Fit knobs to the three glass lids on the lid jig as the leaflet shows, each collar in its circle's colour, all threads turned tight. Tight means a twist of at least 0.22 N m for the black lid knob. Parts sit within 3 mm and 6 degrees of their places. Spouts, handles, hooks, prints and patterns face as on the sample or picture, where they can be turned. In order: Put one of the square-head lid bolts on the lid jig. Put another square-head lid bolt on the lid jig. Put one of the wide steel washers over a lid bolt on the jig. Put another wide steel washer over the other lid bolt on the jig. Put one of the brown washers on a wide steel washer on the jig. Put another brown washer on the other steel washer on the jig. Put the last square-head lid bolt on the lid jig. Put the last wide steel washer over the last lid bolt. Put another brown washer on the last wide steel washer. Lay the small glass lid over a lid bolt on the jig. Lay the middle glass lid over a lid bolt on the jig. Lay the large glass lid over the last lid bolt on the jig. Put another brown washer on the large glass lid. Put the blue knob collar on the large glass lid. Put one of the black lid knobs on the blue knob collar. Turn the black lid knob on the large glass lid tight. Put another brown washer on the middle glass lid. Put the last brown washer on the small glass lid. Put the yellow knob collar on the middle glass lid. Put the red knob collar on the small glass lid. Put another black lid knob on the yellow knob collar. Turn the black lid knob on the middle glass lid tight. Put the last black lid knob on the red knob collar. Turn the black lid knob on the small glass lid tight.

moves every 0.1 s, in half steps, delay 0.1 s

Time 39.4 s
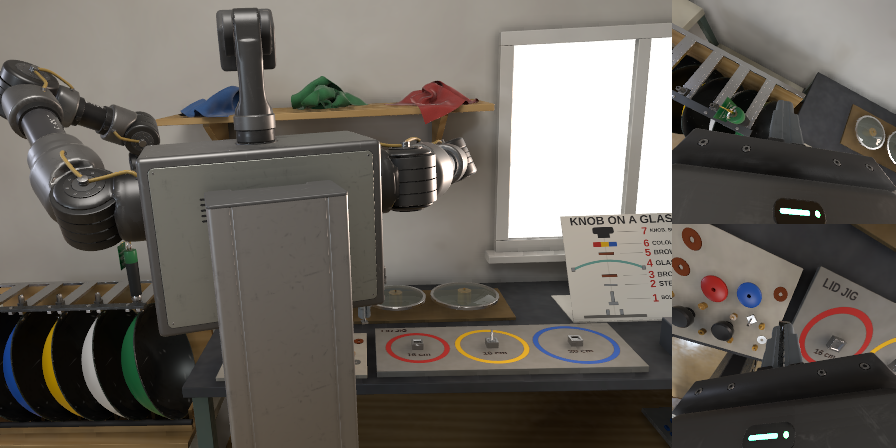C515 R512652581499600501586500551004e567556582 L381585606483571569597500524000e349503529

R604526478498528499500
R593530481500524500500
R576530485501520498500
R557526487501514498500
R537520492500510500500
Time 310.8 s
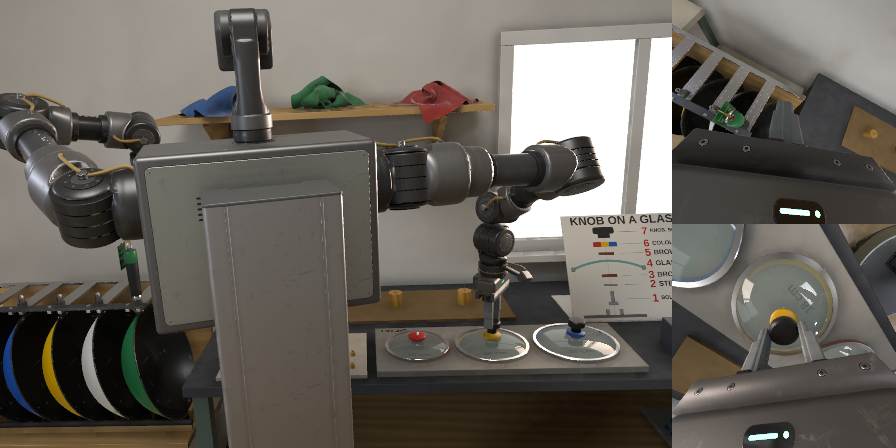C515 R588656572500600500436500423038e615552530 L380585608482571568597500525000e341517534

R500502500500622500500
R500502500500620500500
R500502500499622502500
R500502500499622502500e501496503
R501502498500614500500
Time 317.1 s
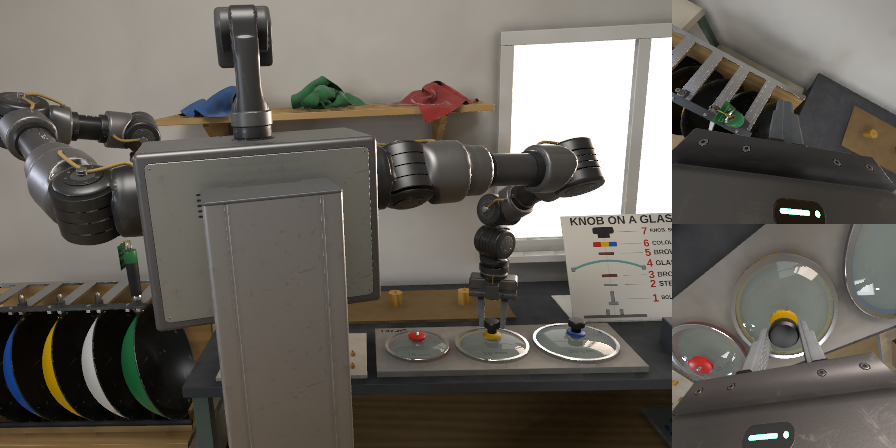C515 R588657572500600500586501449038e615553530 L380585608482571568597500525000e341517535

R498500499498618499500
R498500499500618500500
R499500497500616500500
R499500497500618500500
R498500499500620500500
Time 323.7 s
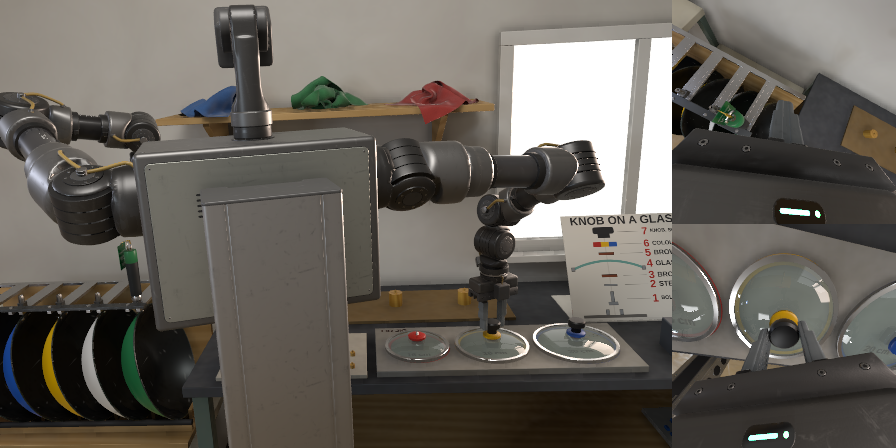C515 R588658572500600500597500525038e615554529 L380585608482571568597500525000e341517535

R498500499498618499500
R498500499500616500500
R498500499500616500500
R498500499500616500500
R498500499499618502500
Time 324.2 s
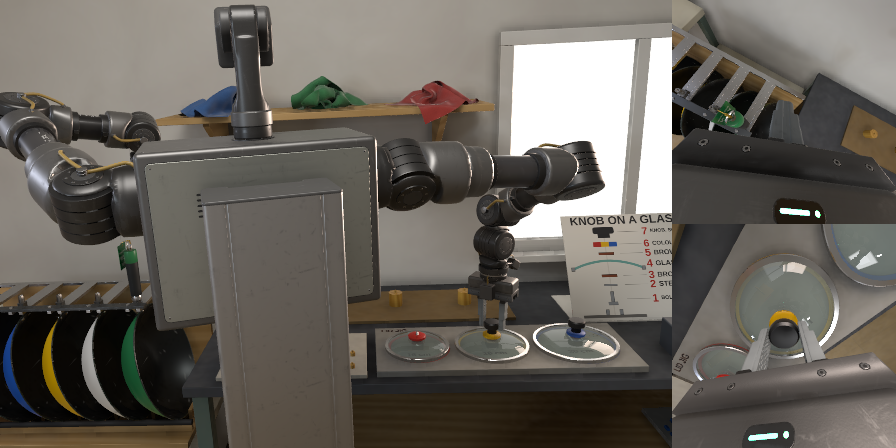C515 R588658572500600501573500432038e615554529 L380585608482571568597500525000e341517535

R498500499499618502500
R498500499499618502500
R498500499500616500500
R498500499500616500500
R498500499500618500500
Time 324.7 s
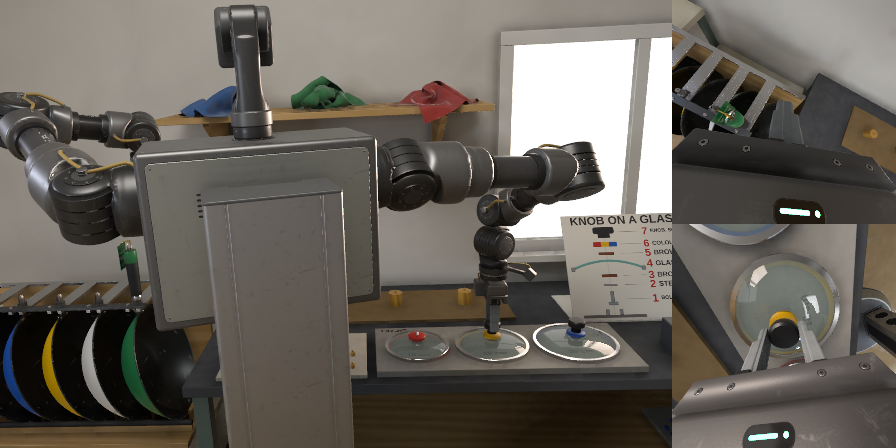C515 R588658572500600500482500402038e615554529 L380585608482571568597500524000e341517535

R498500499499618502500
R500500500499618502500
R500500500500618500500
R498500499500618500500
R498500499500616500500
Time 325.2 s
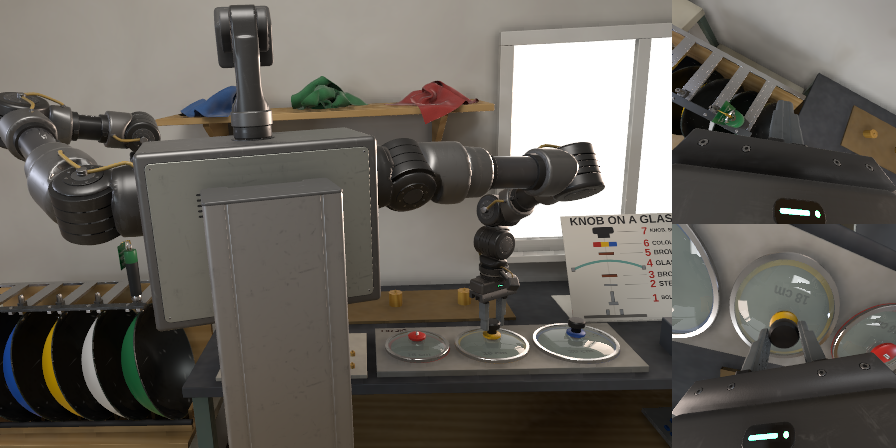C515 R588658572500600500407500463038e615555529 L380585608482571568597500525000e341517535

R500500500502618501500
R500500500500618500500
R500500500500612500500
R500500500500574500500
hold
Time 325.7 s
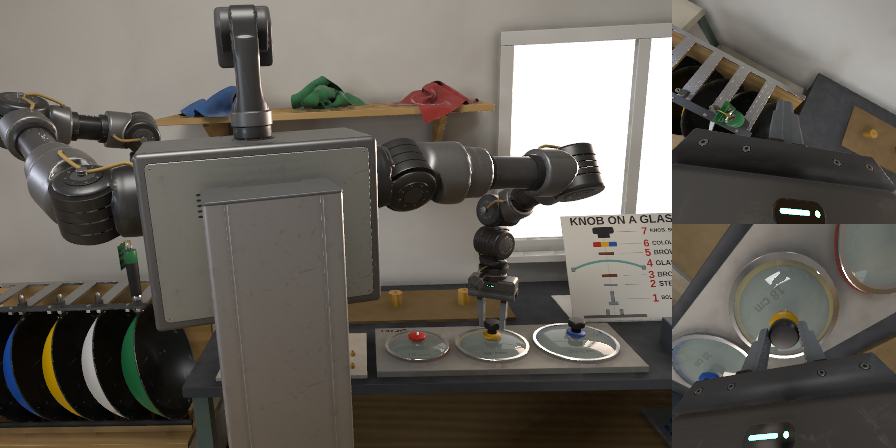C515 R588658572500600500418500557038e615555529 L380585608482571568597500525000e341517535

R500500500500506500500
hold
hold
R500500500500494500510
R500500500500482500500
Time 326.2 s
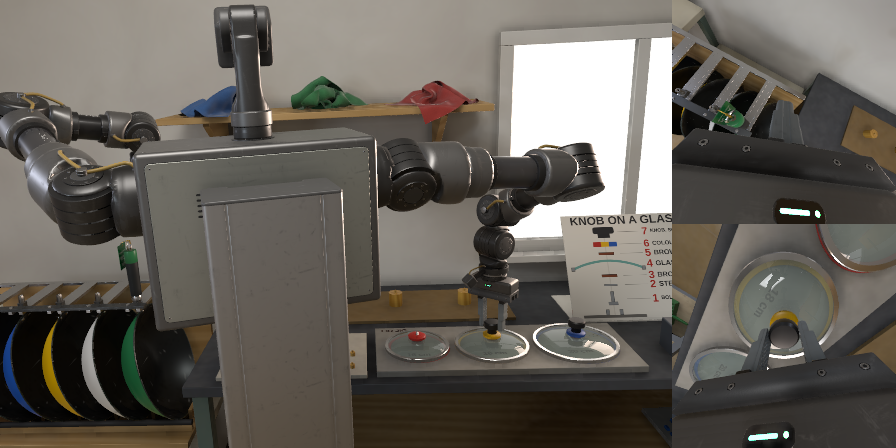C515 R588658572500600500426500568038e615555529 L380585608482571568597500525000e341517535

R500500500500446500500
R500500500500410500500
R500500500500388500500
R498500499500384500500
R498500499500382500500
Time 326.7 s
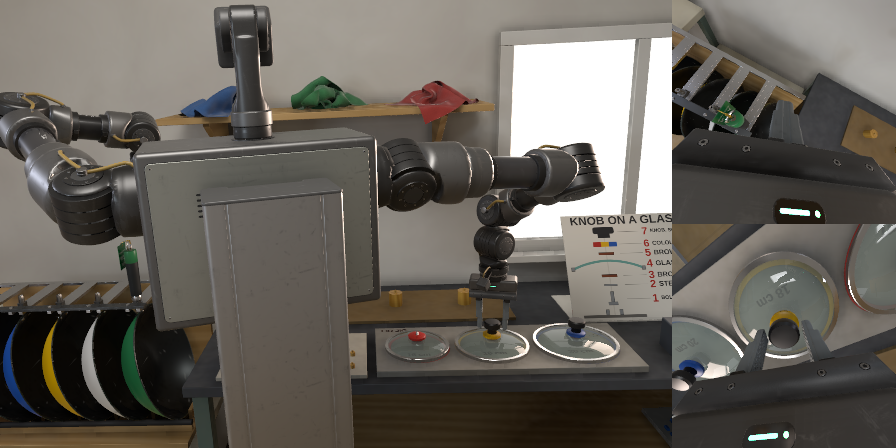C515 R588658572500600500402500521048e615555529 L380585608482571568597500525000e341517535

R500500500500382500500
R500498500500382500500
R500498500500382500500
R500500500500384500500
R500500500500382500500
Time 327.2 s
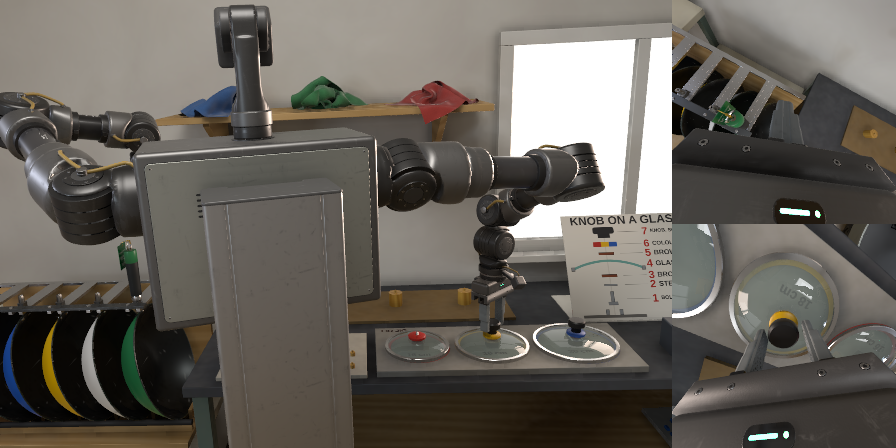C515 R588658572500600500430500429048e615555529 L380585608482571568597500525000e341517535

R500500500500382500500
R500500500500382500500
R500500500500384500500
R500500500500384500500
R500498500500382500500
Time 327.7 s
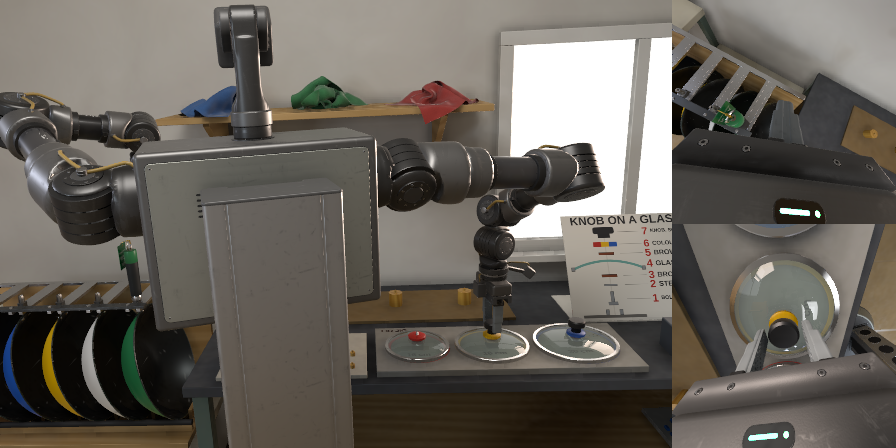C515 R588658572500600500523500403048e615555529 L380585608482571568597500525000e341517535

R500500500500384500500
R498500499500384500500
R498500499500382500500
R500498500500382500500
R500500500500382500500
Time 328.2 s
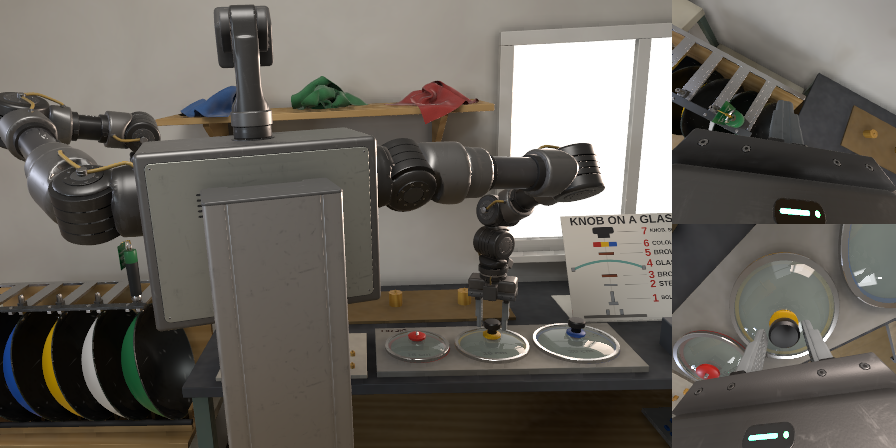C515 R588658572500600500594500467048e615555529 L380585608482571568597500525000e341517535

R501500498500384500500
R500500500500382500500
R500500500500384500500
R500500500500382500500
R500500500500382500500
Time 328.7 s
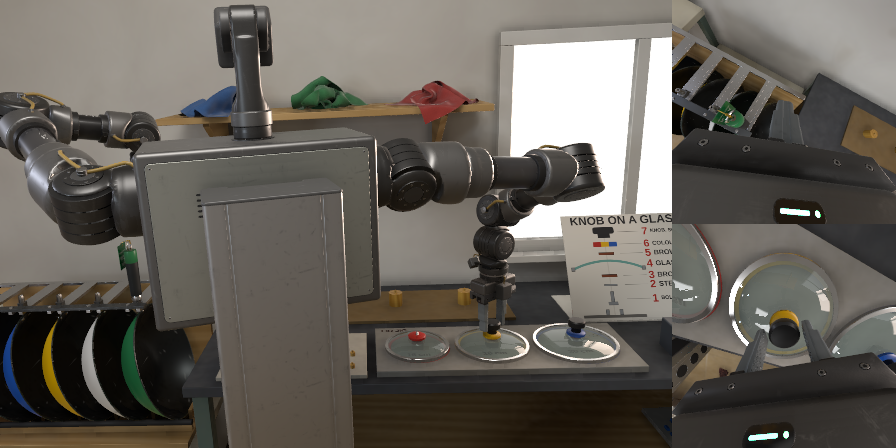C515 R588658572500600500578500562048e615555529 L380585608482571568597500525000e341517535

R500500500500382500500
R500500500500382500500
R501500498500390500500
R501498498500428500500
hold
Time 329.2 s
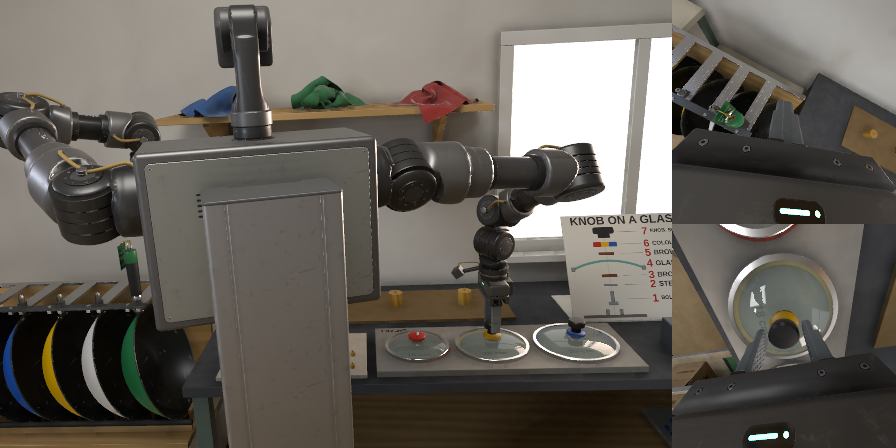C515 R588658572500600500483500599048e615555529 L380585608482571568597500525000e341517535

hold
R500500500500500500500
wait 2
R498500499500508500460
R498500499500522500460
R500500500500556500460
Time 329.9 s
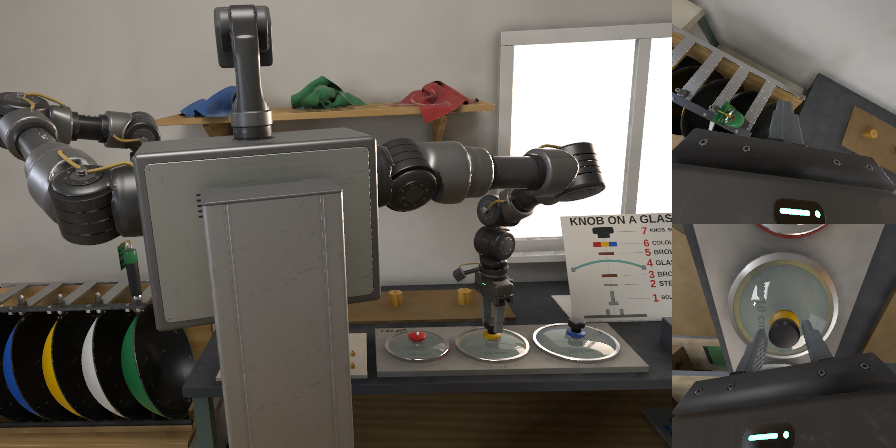C515 R588658572500600500479500598048e615555529 L380585608482571568597500525000e341517535

R500500500500592500500
R500500500500612500490
R500500500500616500490
R500500500500616500490
R500500500500616500500
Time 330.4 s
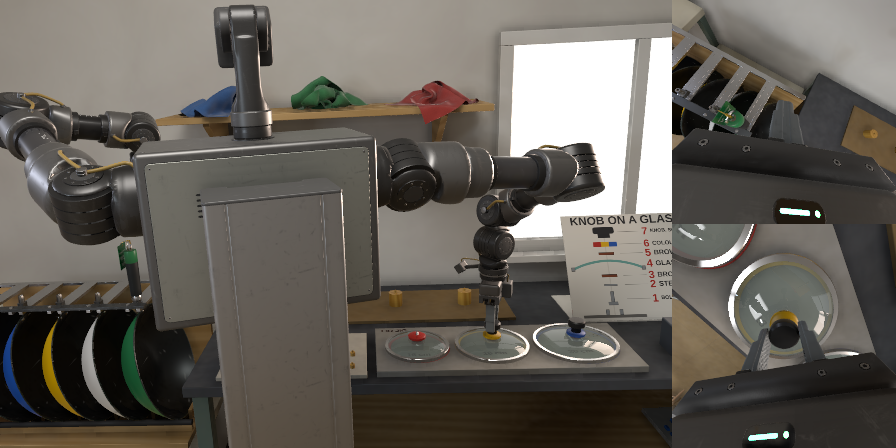C515 R588658572500600500550500587038e615555529 L380585608482571568597500525000e341517535

R501500498500618500500
R501500498500618500500
R501500498500616500500
R499500497500616500500
R499500497500616500500
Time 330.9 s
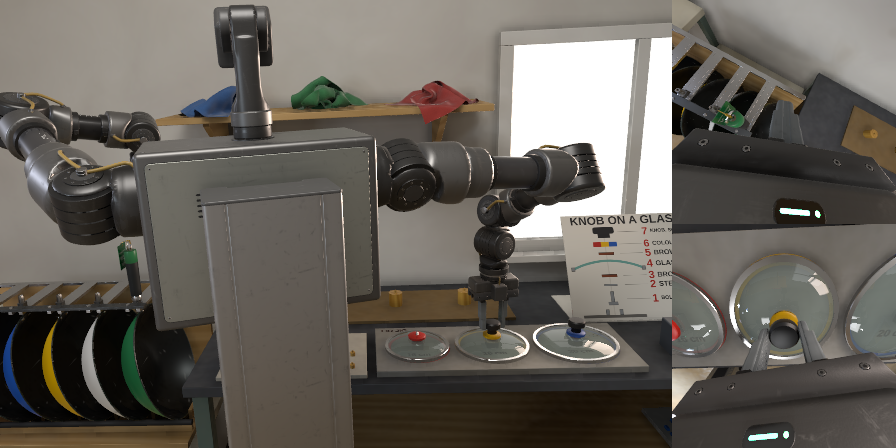C515 R588658572500600500600500505038e615555528 L380585608482571568597500525000e341517535

R498500499498618499500
R498500499497616501500
R498500499499618502500
R498500499500618500500
R498500499500616500500
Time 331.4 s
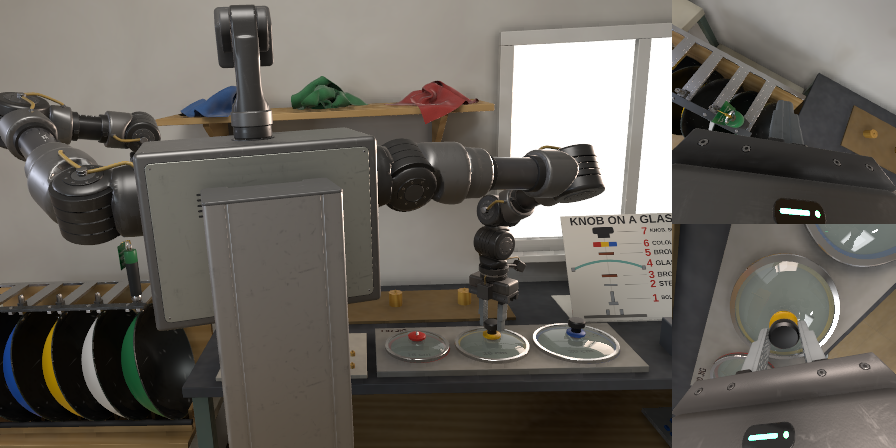C515 R588658572500600500558500418038e615555528 L380585608482571568597500525000e341517535

R498500499500616500500
R498500499500618500500
R498500499499618502500
R498500499499618502500e500496504
R498500499500618500500
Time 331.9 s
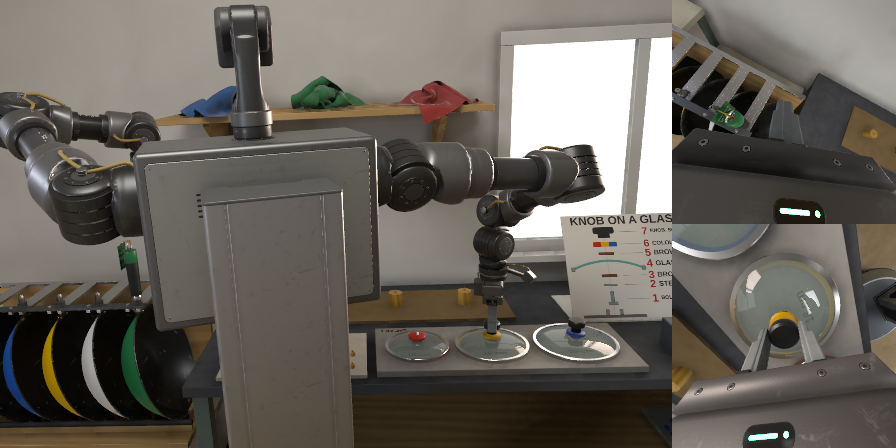C515 R588658572500600500462500407038e615556528 L380585608482571568597500524000e341517535

R498500499500618500500
R498500499500616500500
R500500500502616501500
R500500500502616501500
R500500500500616500500
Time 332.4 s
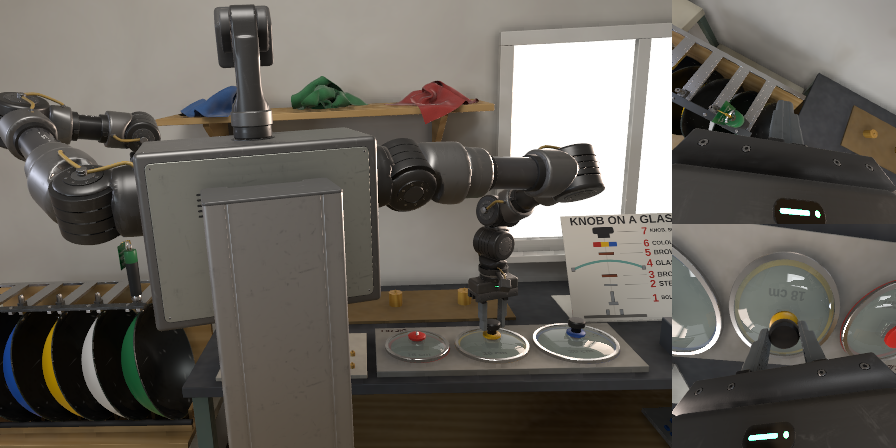C515 R588658572501600500402501482038e615555529 L380585608482571568597500525000e341517535

R499500502499618502500
R500500500500612500500
R500500500502574501500
hold
R500500500500506500500
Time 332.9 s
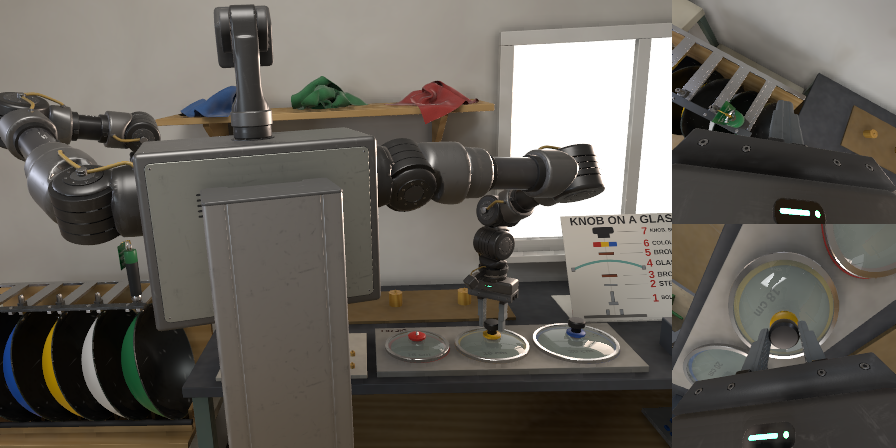C515 R588658572500600500425500566038e615555529 L380585608482571568597500525000e341517535

hold
hold
hold
R500500500500494500510
R500500500500482500500
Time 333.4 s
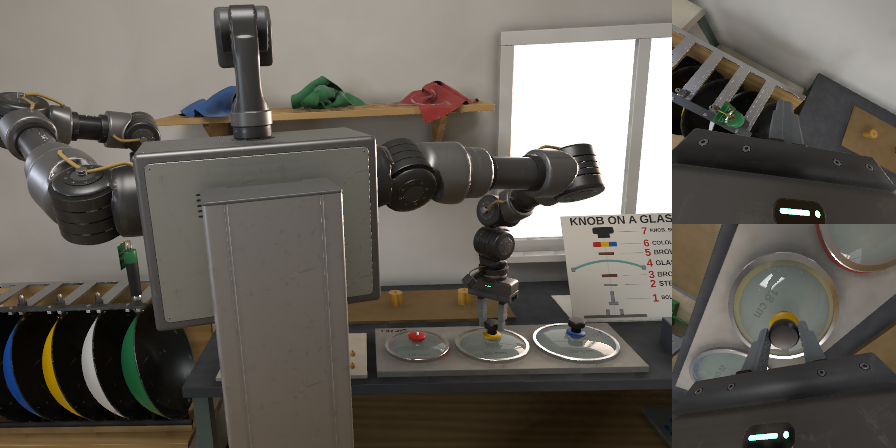C515 R588658572500600500426500567038e615555529 L380585608482571568597500525000e341517535

R500500500500448500500
R500500500500412500500
R500500500500390500500
R500500500500386500500
R500500500500386500500
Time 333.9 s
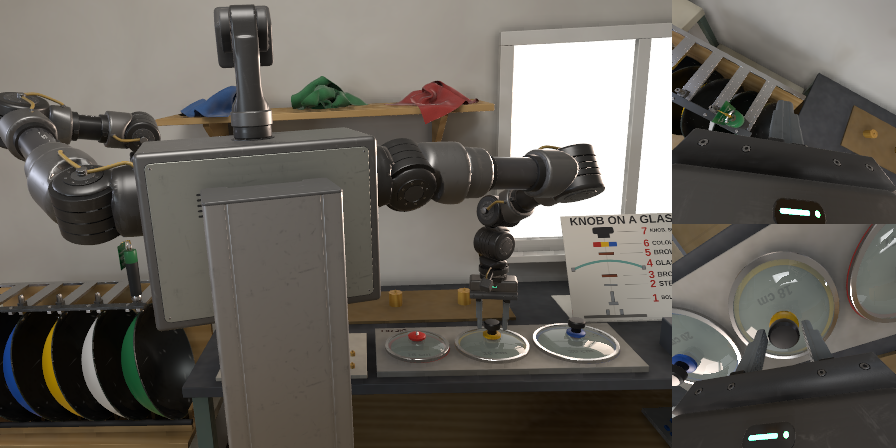C515 R588658572500600500401500513048e615555529 L380585608482571568597500525000e341517535

R500500500500386500500
R500500500500384500500
R500500500500384500500
R498498499500384500500
R498498499500384500500
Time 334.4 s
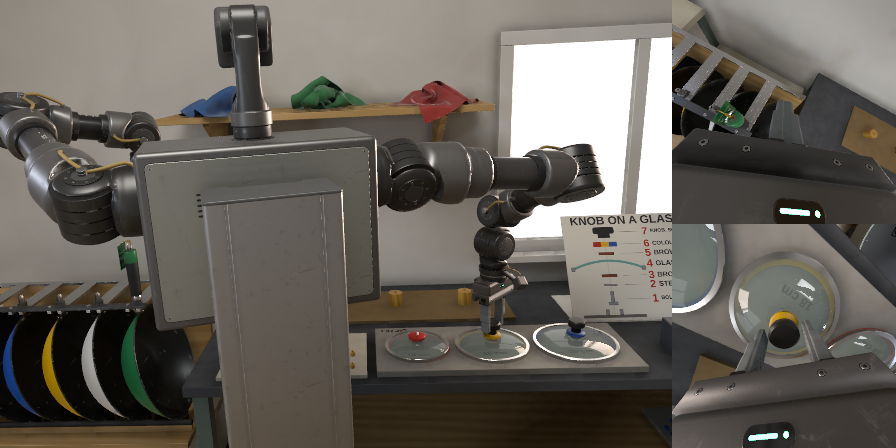C515 R588659572500600500434500425048e615555529 L380585608482571568597500525000e341517535

R500500500500384500500
R500500500500386500500
R500500500500386500500
R500500500500384500500
R500500500500384500500
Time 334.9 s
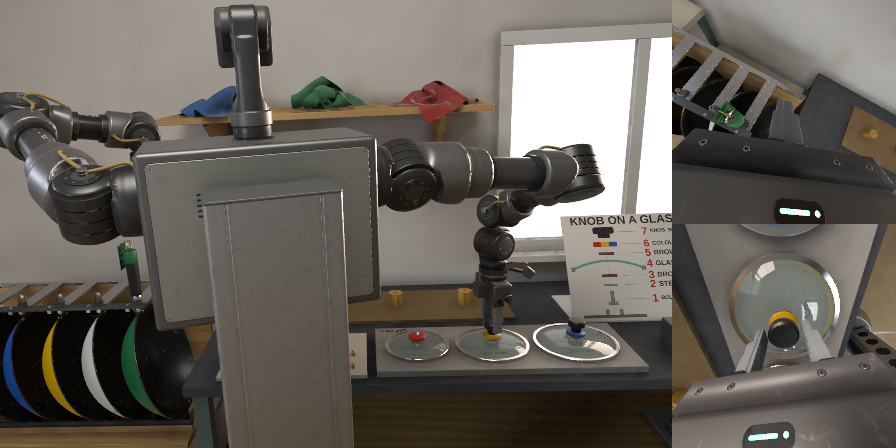C515 R588658572500600500526500403048e615555529 L380585608482571568597500525000e341517535

R500500500500384500500
R500498500500386500500
R500500500500386500500
R500500500500386500500
R498500499500386500500
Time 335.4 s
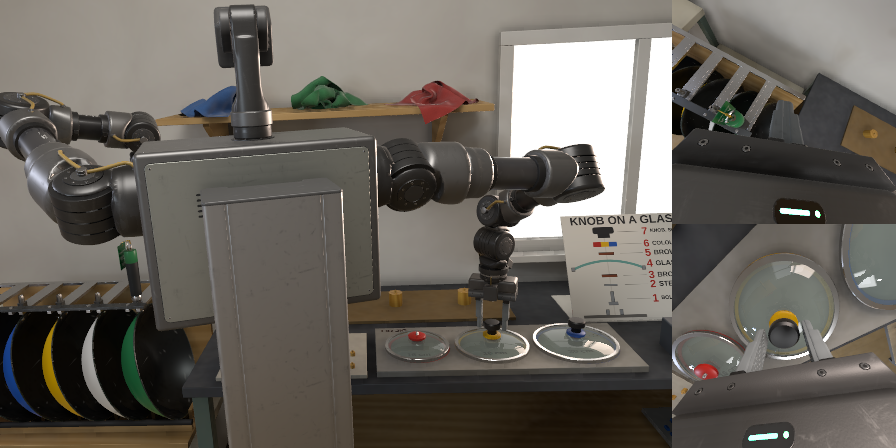C515 R588659572500600500597500477048e615556529 L380585608482571568597500525000e341517535

R500500500500384500500
R500500500500384500500
R500500500500384500500
R498498499500386500500
R500498500500386500500
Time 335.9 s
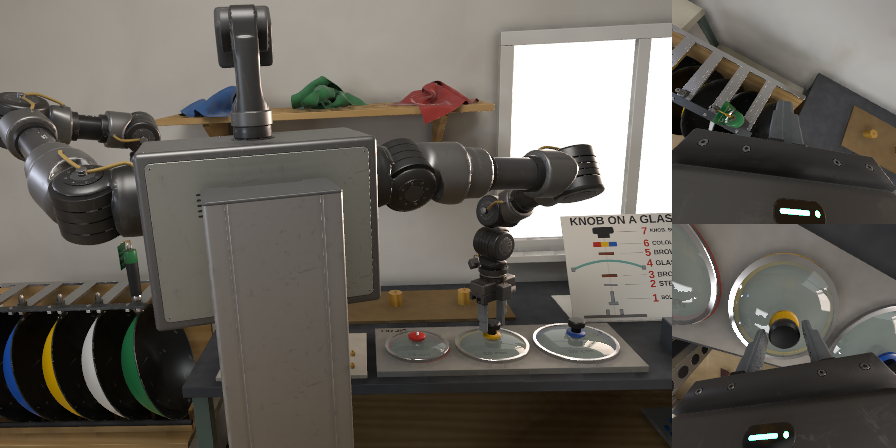C515 R588659572500600500579500561048e615556529 L380585608482571568597500525000e341517535

R500500500500384500500
R500500500500386500500
R500500500499394502500
R500500500499430502500
R500500500500468500500
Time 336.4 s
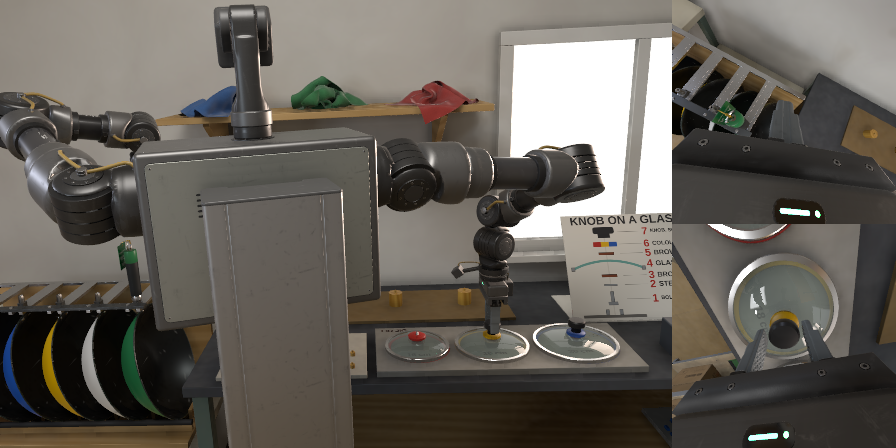C515 R588658572500600500494500600048e615555529 L380585608482571568597500525000e341517535

hold
hold
hold
R500500500500508500460
R500500500500522500460
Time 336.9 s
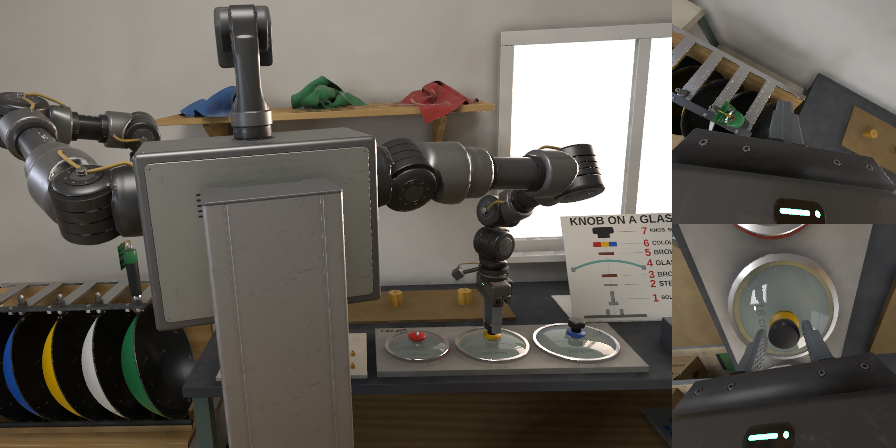C515 R588659572500600500491500600048e615555529 L380585608482571568597500525000e341517535

R500500500500554500460
R500498500500584500460
R500500500500602500500
R500500500500608500500
R500500500500608500500
